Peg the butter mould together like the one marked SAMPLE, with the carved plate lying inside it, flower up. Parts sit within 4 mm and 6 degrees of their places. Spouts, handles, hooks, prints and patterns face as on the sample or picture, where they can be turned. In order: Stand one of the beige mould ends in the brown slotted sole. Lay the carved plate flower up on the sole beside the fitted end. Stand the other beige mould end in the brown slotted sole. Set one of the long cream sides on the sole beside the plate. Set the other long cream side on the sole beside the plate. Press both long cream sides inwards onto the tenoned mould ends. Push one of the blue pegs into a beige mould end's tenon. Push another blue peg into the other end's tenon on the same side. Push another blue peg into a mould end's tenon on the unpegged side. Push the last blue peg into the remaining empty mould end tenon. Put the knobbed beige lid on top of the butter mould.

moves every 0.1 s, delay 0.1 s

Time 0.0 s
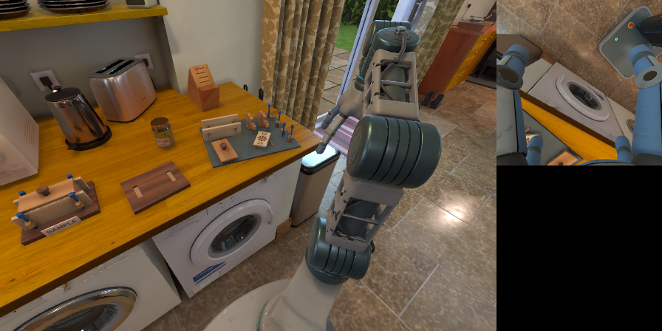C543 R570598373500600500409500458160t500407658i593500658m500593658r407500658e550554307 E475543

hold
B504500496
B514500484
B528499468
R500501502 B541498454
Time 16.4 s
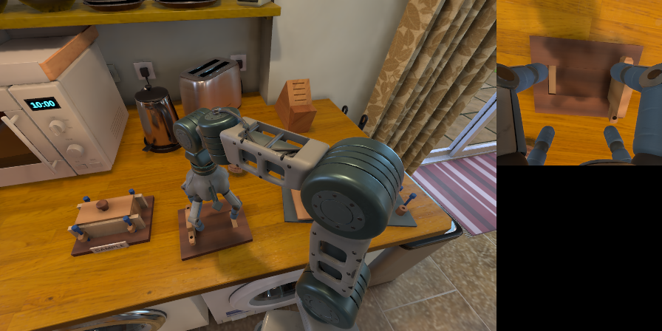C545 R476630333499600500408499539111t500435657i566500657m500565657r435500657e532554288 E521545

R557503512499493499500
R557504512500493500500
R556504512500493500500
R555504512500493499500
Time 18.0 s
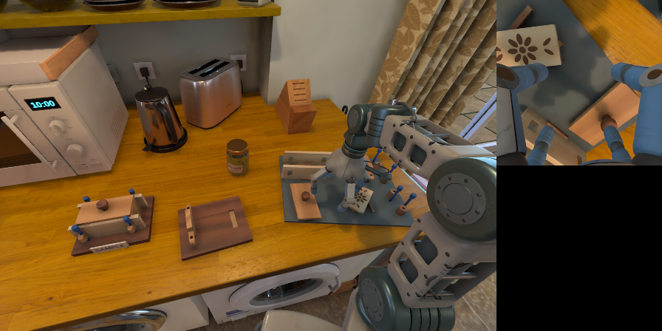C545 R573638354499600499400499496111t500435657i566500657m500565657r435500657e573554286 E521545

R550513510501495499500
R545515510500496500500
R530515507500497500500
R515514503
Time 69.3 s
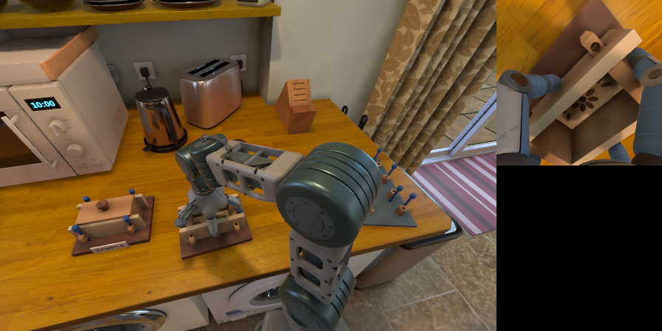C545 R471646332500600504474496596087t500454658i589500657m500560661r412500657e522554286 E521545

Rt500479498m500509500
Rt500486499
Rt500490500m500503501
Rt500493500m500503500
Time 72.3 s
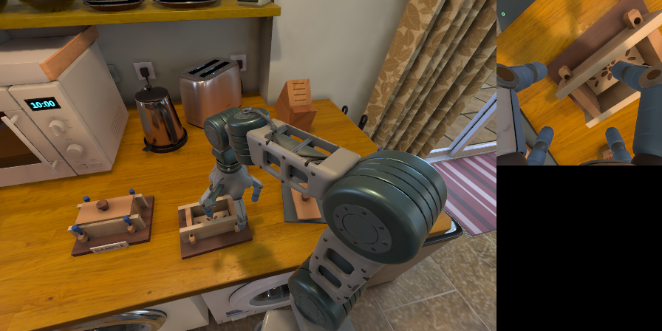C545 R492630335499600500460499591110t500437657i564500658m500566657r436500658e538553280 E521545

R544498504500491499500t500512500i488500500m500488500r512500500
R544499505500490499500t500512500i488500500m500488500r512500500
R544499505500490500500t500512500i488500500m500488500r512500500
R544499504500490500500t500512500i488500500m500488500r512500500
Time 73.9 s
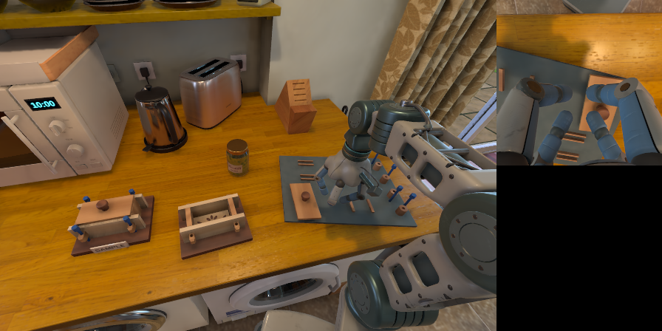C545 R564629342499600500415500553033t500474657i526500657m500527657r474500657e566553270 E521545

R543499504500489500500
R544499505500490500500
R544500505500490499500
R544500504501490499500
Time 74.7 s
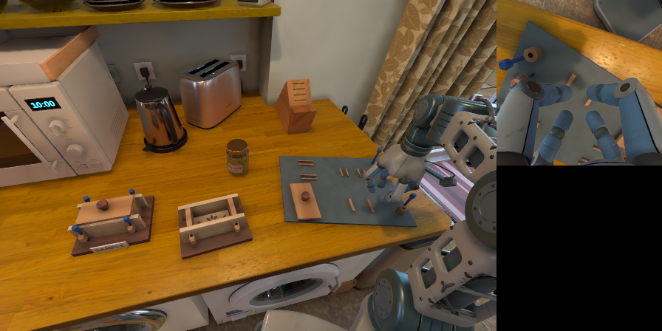C545 R601628345499600499403499525033t500474657i526500658m500527657r474500658e578554277 E521545

R543501504501491499500
R541502504501491499500
R538504503500493500500
R532504503500494500500
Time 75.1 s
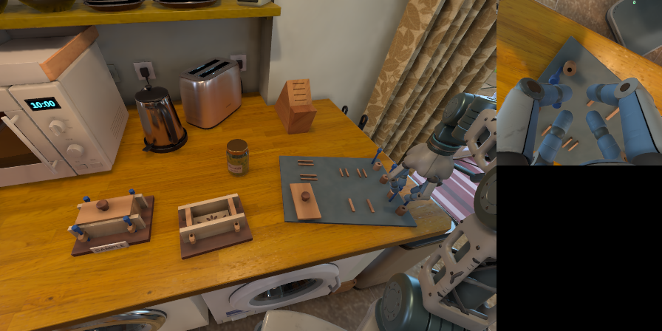C545 R619629347500600500401500512033t500474657i526500658m500527657r474500658e586555282 E521545

R523505503500496499500
R515505501501498499500
R506504501
R502501500500499500500
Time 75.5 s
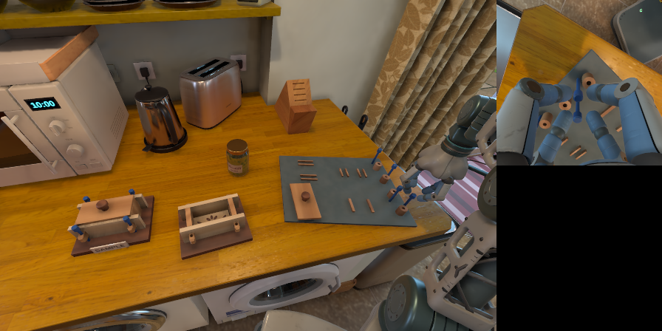C545 R628631348500600500400500507033t500474657i526500658m500527657r474500658e592558286 E521545

hold
hold
hold
R499505500t500505500i495500500m500495500r505500500
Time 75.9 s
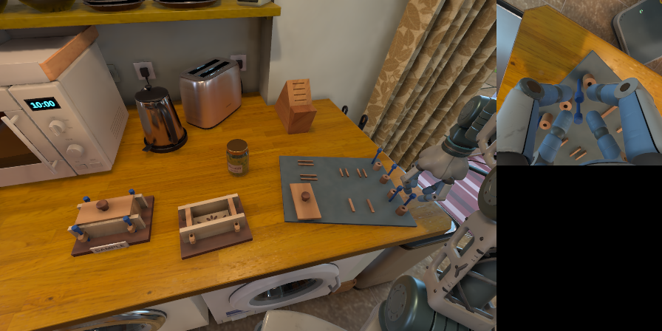C545 R628631348500600500400500506033t500474657i526500658m500527657r474500658e592558286 E521545

R499511501
R499514501t500505500i494500500m500495500r505500500
R500512500t500505500i494500500m500495500r505500500
R500507499t500505500i494500500m500495500r505500500
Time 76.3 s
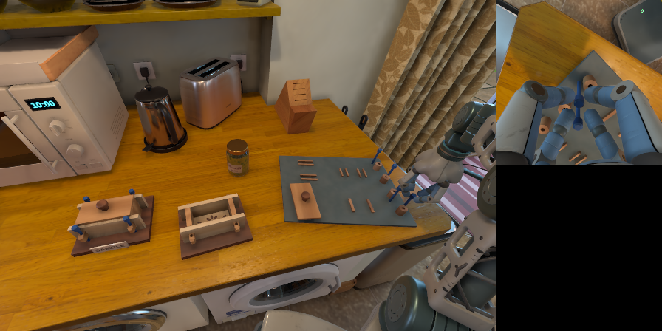C545 R627635348500600500400500506023t500479657i521500658m500522657r479500658e592558286 E521545

R500503499t500505500i494500500m500495500r505500500
Rt500505500i494500500m500495500r505500500
Rt500505500i494500500m500495500r505500500
Rt500503500i499500500m500495500r501500500
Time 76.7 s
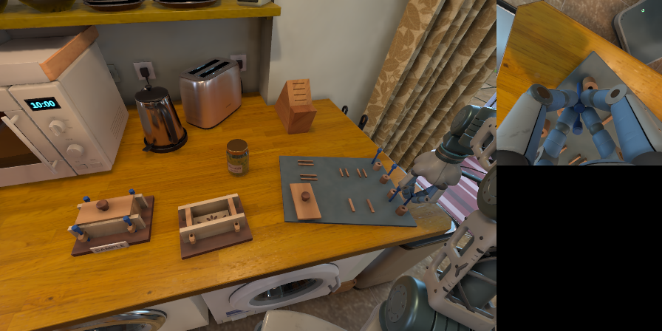C545 R628637348500600500400500506013t500485658i515500658m500517658r484500658e592558286 E521545

Rt500505497i491500495m500492496r509500495
Rt500514491i478500486m500479487r522500486
R500499500t500522485i466500475m500468476r533500476
R500494500t500523485i465500474m500466475r535500475
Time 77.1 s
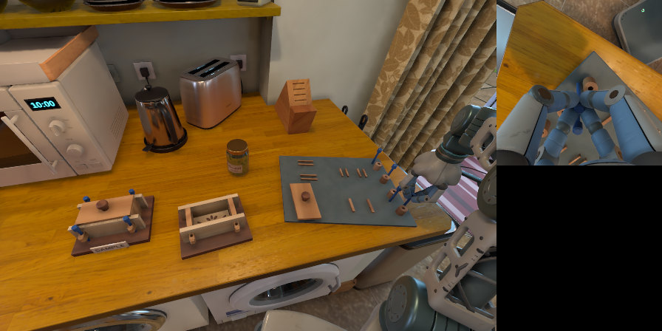C545 R628637348500600500400500506009t500487657i514500657m500515657r486500657e592558286 E521545

R500488500r534500475
R499481500
R495476500
R483478500500497500500t500521486
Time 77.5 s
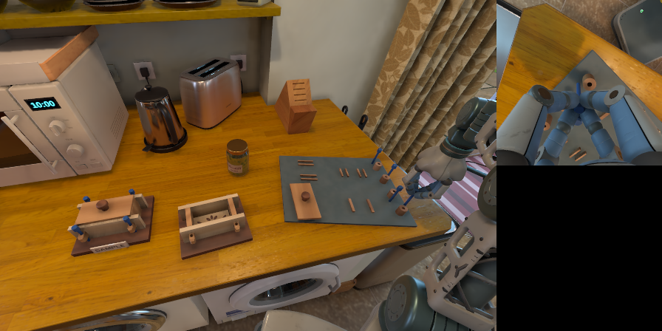C545 R627629348500600500400500506008t500487656i513500657m500514657r486500657e591557285 E521545

R469485499500494500500
R455490498500491500500
R447492498500489500500
R443493498500488500500
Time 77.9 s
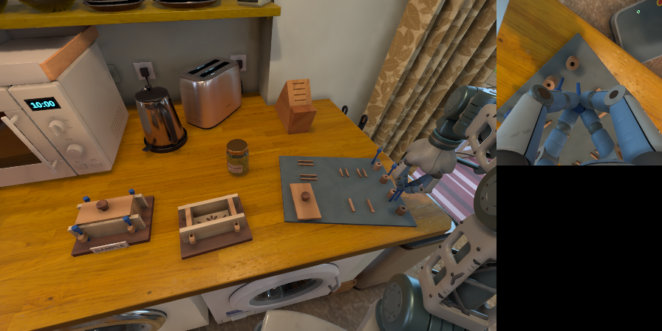C545 R613625347500600500400500496008t500487656i513500657m500514657r486500657e586555282 E521545

R442494498499488500500
R443494498499488501500
R443495499499487501500
R443496498500487501500
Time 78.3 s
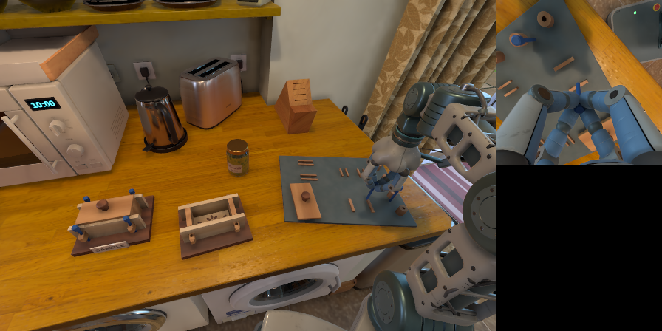C545 R589622347500600500402500479008t500487656i513500657m500514657r486500657e577553276 E521545

R443496498500486500500
R443495498500486500500
R443495498499486501500
R443496498499486501500
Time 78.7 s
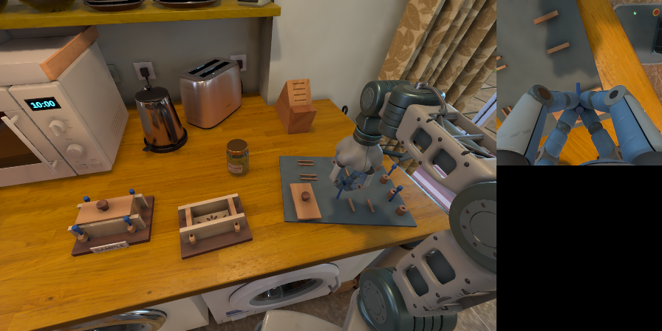C545 R565620346501600500409501459008t500487656i513500657m500514657r486500657e571553274 E521545

R443496499500486501500
R443496499500486500500
R443495498500486500500
R443496498500486501500
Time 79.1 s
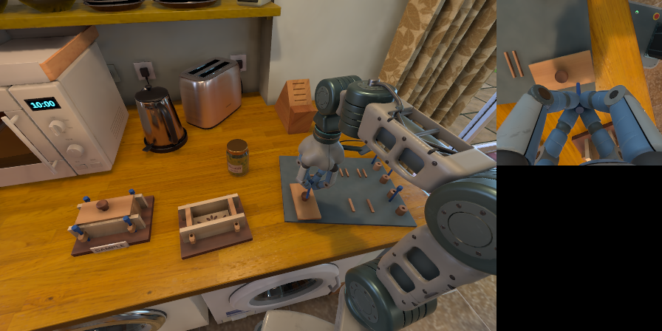C545 R540618345501600500419501441008t500487656i513500657m500514657r486500657e565553277 E521545

R443496498500486501500
R444496498500486501500
R443495499500486500500
R443496499500486500500
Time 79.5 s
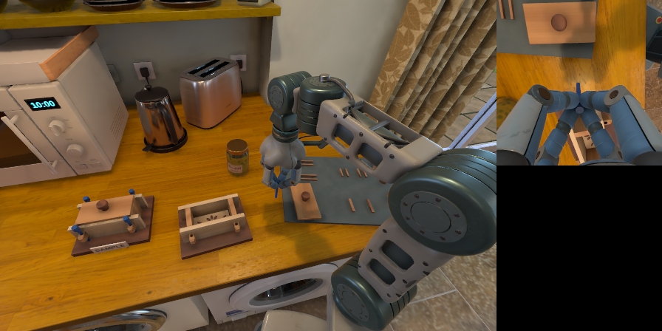C545 R516616344500600500433500426008t500487656i513500657m500514657r486500657e557553283 E521545

R442496498500486501500
R443496498500487501500
R444496498500487500500
R443497498501487500500
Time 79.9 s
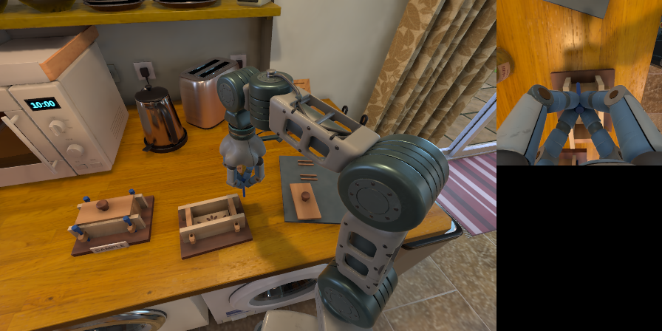C545 R492614344500600499448500414008t500487656i513500657m500514657r486500657e543554291 E521545

R443498498501487501500
R444499498501488501500
R444501498500489500500
R448504499500490500500
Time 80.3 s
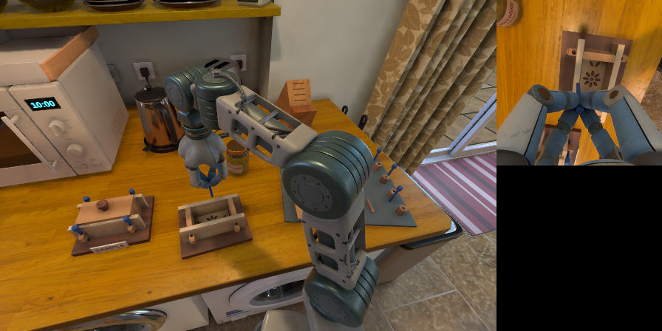C545 R465614343500600500467500406008t500487656i513500657m500514657r486500657e520559298 E521545

R455506498500491501500t500521487m500466474
R471508499500494501500
R486510499
R496507500
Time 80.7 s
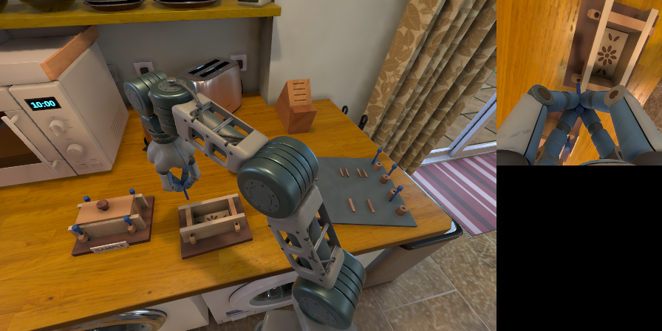C545 R452617342501600499476500403008t500487656i513500657m500514657r486500657e510563301 E521545

hold
R500500500
hold
hold
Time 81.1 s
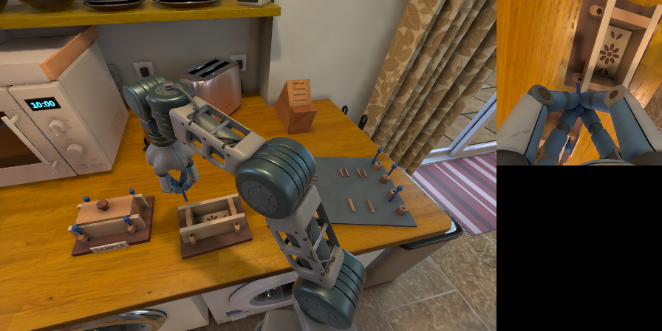C545 R451618342500600500476500403008t500487656i513500657m500514657r486500657e509564301 E521545

R500506499
R499512497
R500514497
R500512497
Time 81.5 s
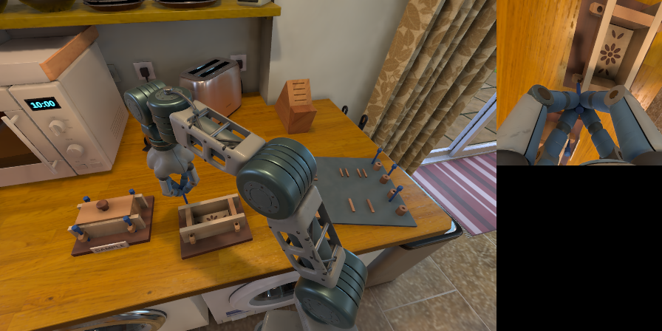C545 R451621342500600500476500403008t500487656i513500657m500514657r486500657e509564300 E521545

R501511499e503497499
R501511499e501496497
R500511499e501498498
R500510500
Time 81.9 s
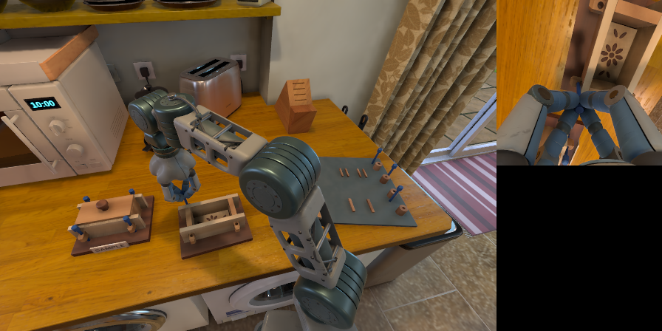C545 R451626341500600500475500403008t500487656i513500657m500514657r486500657e510563300 E521545

hold
R500504500
hold
hold
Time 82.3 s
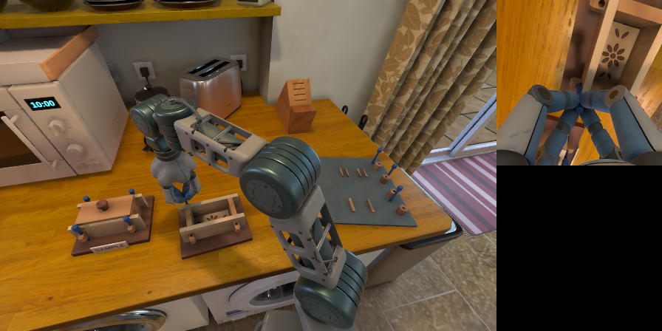C545 R451628341500600500475500403008t500487656i513500657m500514657r486500657e510563300 E521545

hold
R500507501
R500513501
R500516501
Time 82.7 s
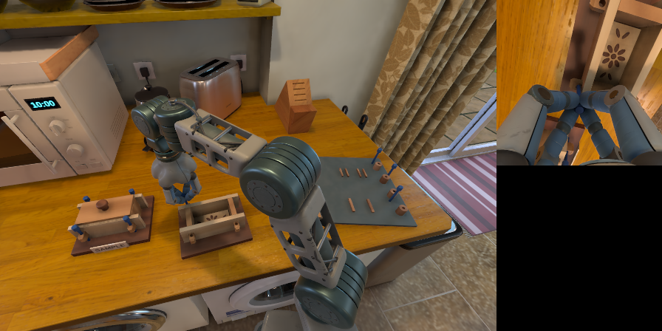C545 R451630341500600500476500403008t500487656i513500657m500514657r486500657e510563301 E521545

R500516501
R500516500t500520488r533500476
R500515500
R500510500
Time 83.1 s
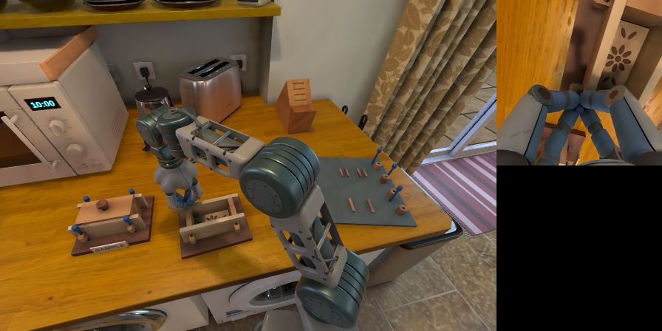C545 R451635342500600500475500403008t500487656i513500657m500514657r486500657e510564301 E521545

Rt500522486m500467476r534500475
R500506501
R500504501
R500503500
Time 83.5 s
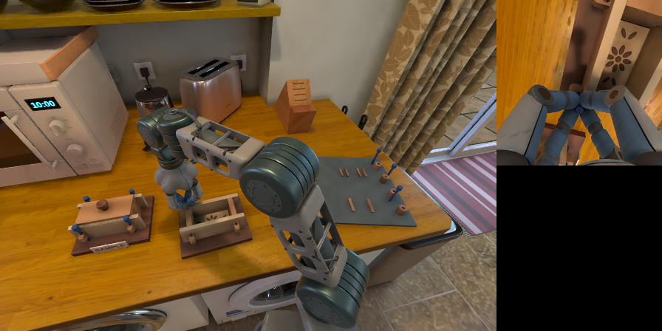C545 R451635342500600500475500403007t500487656i513500657m500514657r486500657e510564301 E521545

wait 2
R500502500t500511493i482500489m500482489r518500489
R500500500t500501500i501500500m500501500r501500500
Rt500498500i502500500m500502500r498500500
Rt500496500i504500500m500504500r496500500
Rt500489500i511500500m500510500r490500500
R500499500t500487500i513500500m500512500r488500500
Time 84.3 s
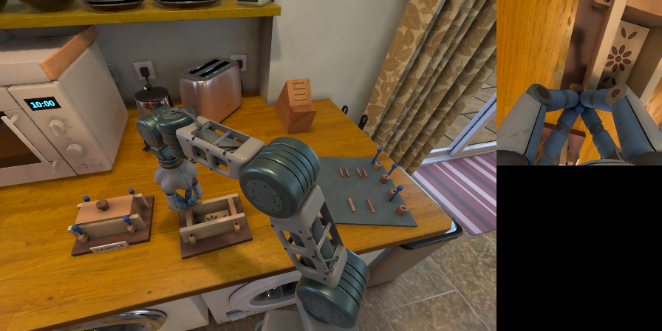C545 R451635342500600500475500403013t500485657i515500657m500517657r483500657e510564301 E521545

R500493500t500491501i513500500m500512500r492500500
R501487500t500497501i507500500m500506500
R508484501i501500500m500500501
R517485502500502500500i498500500
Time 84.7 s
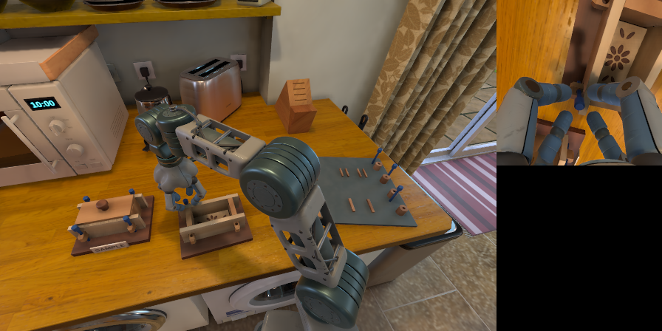C545 R451632341500600500475500403036t500473657i528500657m500529657r474500657e511564301 E521545

R532488503500505500500m500498500
R544490503500507500500
R553493504500509500500
R556496505500510500500
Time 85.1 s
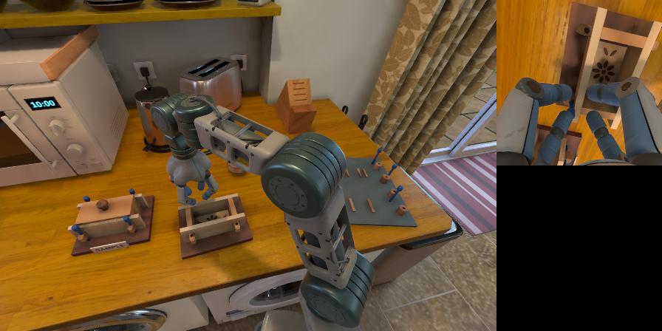C545 R463627343500600500470500405034t500474658i527500657m500527657r474500657e521560298 E521545

R556498505500510500500
R556499505500510499500
R557499504499510499500
R556500505499510500500
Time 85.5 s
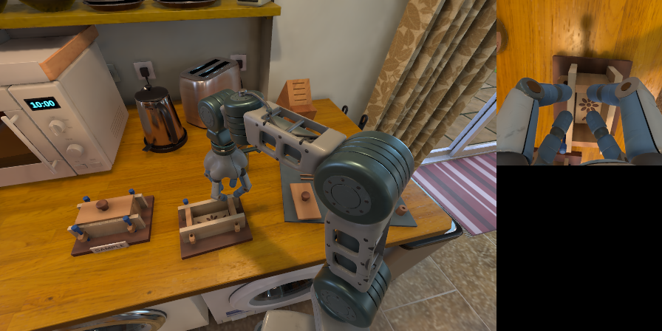C545 R487626345500600500456500410034t500474658i527500657m500526657r474500657e538556293 E521545

R556500505500511500500
R556501505500511499500
R556500505500511499500
R556500505500511499500
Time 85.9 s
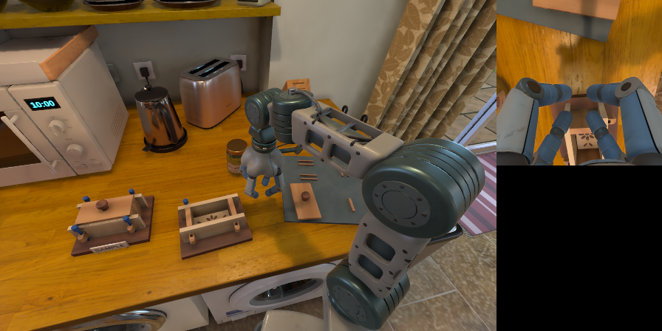C545 R510626347499600500443500418034t500474658i526500657m500526657r474500657e552554287 E521545

R557500504500511500500
R557501504499511500500
R556501505499512500500
R556501505500512499500
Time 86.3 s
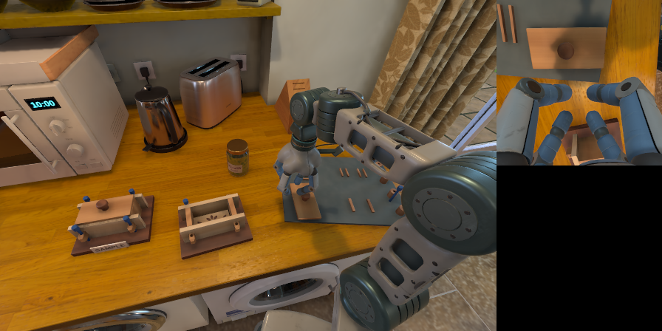C545 R534626348499600500430500428034t500474658i526500657m500526657r474500657e562553282 E521545

R556500505500511499500
R556500505500511499500
R556501505500511499500
R555501505500511500500
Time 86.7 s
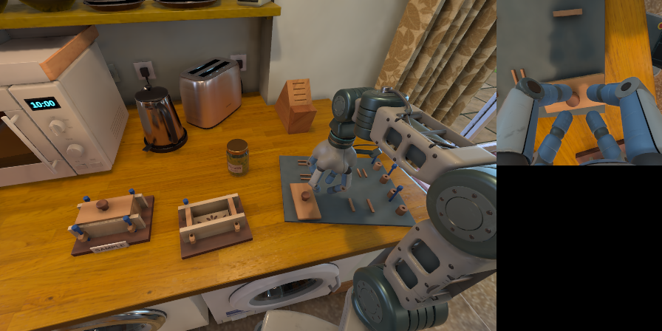C545 R558626351500600500419499441034t500474658i526500657m500526657r474500657e568553280 E521545

R555500505500511500500
R556501505500511499500
R556501505501510499500
R556501505501510499500
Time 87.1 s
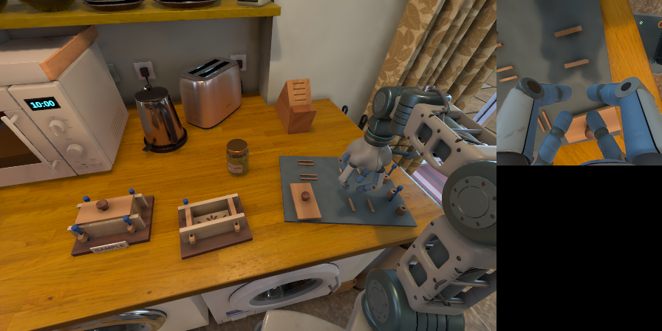C545 R584627353500600499410499456034t500474658i526500657m500526657r474500657e576554282 E521545

R556502504500510500500
R555504505500510500500
R553505505500509499500
R549506504501508499500
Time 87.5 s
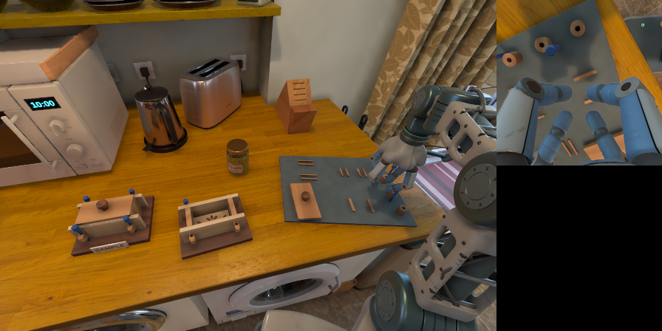C545 R605628354499600499405499468034t500474658i526500657m500526657r474500657e583556286 E521545

R535507503501506499500
R521507502
R509504501500501499500
hold
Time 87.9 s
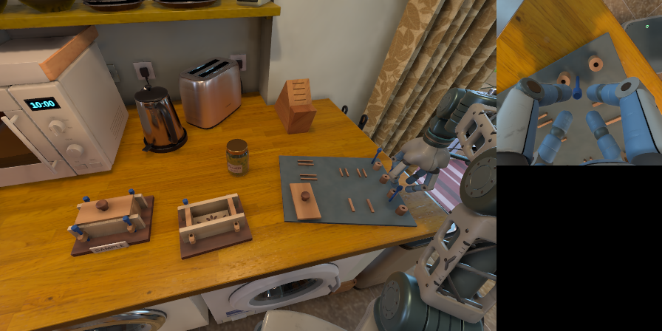C545 R621631356500600500403500476034t500474658i526500657m500526657r474500657e590559291 E521545

R500500500
hold
hold
hold
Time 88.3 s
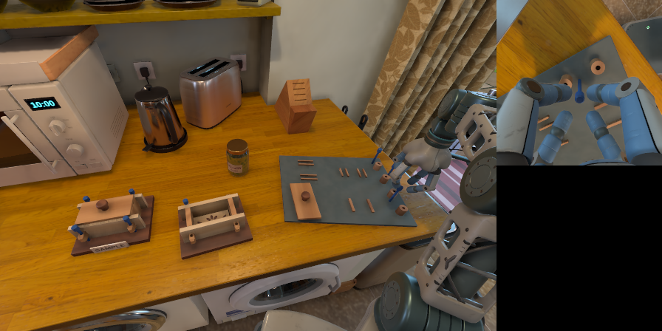C545 R622631356500600500403500477034t500474658i526500657m500526657r474500657e590559291 E521545

R499505500t500505499i496500500m500496500r505500500
R499511500t500505499
R499514500t500505500m500496500
R500513500t500504500i496500500m500496500r505500500
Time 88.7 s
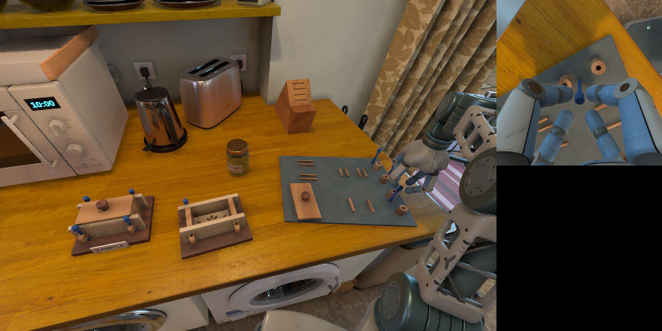C545 R621633356500600500403500477028t500477657i524500657m500524657r477500657e590559291 E521545

Rt500504500m500496500r505500500
R500502500t500504500i496500500m500496500
Rt500504500i496500500m500496500r505500500
Rt500504500m500496500r505500500
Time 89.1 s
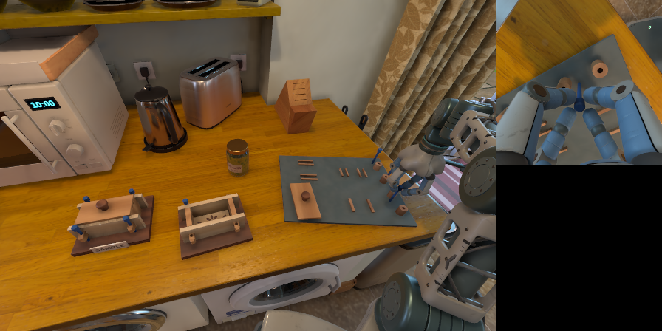C545 R621636356500600500403500477019t500482657i520500657m500520657r482500657e590559292 E521545

Rt500504500i496500500m500496500r505500500
Rt500504500i496500500m500496500r505500500
Rt500499500i499500500m500501500r501500500
Rt500508496i488500494m500487493r513500493
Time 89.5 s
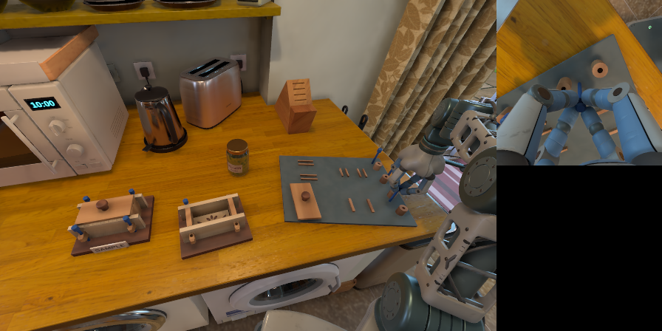C545 R621636356500600500403500477012t500486658i517500657m500517658r486500658e590559292 E521545

R500495500t500517489i475500484m500474483r526500482
R500489500t500523485i466500476m500465475r535500474
R499480500r533500475
R495476499r532500476
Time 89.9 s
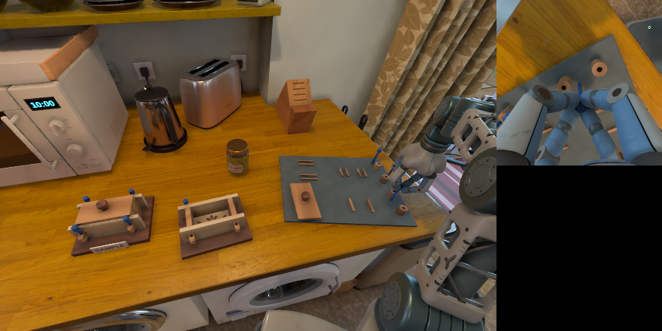C545 R621634356500600500403500477008t500488656i515500656m500515656r488500656e590559291 E521545

R484479499500497500500t500520487
R471485499500494500500
R457489499500491500500
R448491499500490500500
